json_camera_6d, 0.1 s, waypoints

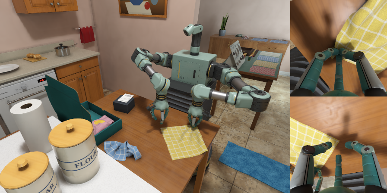R 93 139 1033, 1 87 50, -13 -49 86, 40, tips 0 -28 147, 24 14 146, -24 14 146. L 304 178 1064, 1 87 49, -40 46 -79, 0, tips 0 9 147, 6 -4 146, -8 -3 147. Base. Camera 710, -1 -87 -50
{"right": {"position": [0.093, 0.139, 1.033], "rotation": [-0.992, 0.074, -0.102, -0.126, -0.493, 0.861], "gripper": 0.040, "thumb": [0.000, -0.028, 0.147], "index": [0.024, 0.014, 0.146], "middle": [-0.024, 0.014, 0.146]}, "left": {"position": [0.304, 0.178, 1.064], "rotation": [0.916, 0.187, -0.355, -0.401, 0.457, -0.794], "gripper": 0.000, "thumb": [0.000, 0.009, 0.147], "index": [0.006, -0.004, 0.146], "middle": [-0.008, -0.003, 0.147]}, "base": [0.000, 0.000, 0.000]}

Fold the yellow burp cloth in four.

{"right": {"position": [0.125, 0.170, 1.037], "rotation": [-0.994, -0.039, 0.105, 0.111, -0.494, 0.862], "gripper": 0.040, "thumb": [0.000, -0.028, 0.147], "index": [0.024, 0.014, 0.146], "middle": [-0.024, 0.014, 0.146]}, "left": {"position": [0.304, 0.177, 1.064], "rotation": [0.916, 0.187, -0.355, -0.401, 0.457, -0.794], "gripper": 0.043, "thumb": [0.000, -0.022, 0.125], "index": [-0.029, 0.017, 0.112], "middle": [0.029, 0.017, 0.112]}, "base": [0.000, 0.000, 0.000]}
